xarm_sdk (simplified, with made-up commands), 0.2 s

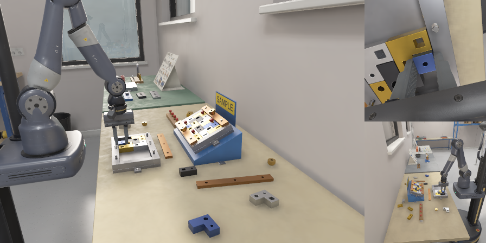R 320 48 44, 0 0 -100, -100 0 0, 27. Base. Camera 320 -981 457, 22 92 -32, 97 -25 -3
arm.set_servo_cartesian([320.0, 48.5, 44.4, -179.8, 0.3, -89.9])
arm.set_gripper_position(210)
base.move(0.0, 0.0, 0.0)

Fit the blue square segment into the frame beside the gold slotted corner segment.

arm.set_servo_cartesian([320.4, 47.8, 42.0, -179.5, -0.2, -89.9])
arm.set_gripper_position(326)
